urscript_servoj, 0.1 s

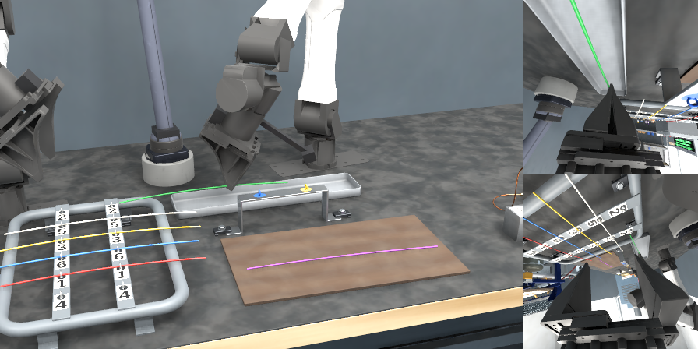R joints -6 -35 126 82 51 -73, 198 -241 993, 16 61 -78, -94 34 7, 75. L joints 51 -7 130 45 61 -62, 186 67 897, -26 -46 -85, 89 -45 -2, 0. Camera 1214 -282 1377, -86 34 -39, 37 93 -2
servoj([-0.1099, -0.6050, 2.1989, 1.4288, 0.8955, -1.2715]) # right
rq_move(0) # right
servoj([0.8859, -0.1278, 2.2609, 0.7814, 1.0568, -1.0873]) # left
rq_move(255) # left

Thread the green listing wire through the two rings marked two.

servoj([0.8918, -0.1261, 2.2570, 0.7866, 1.0561, -1.0955]) # left
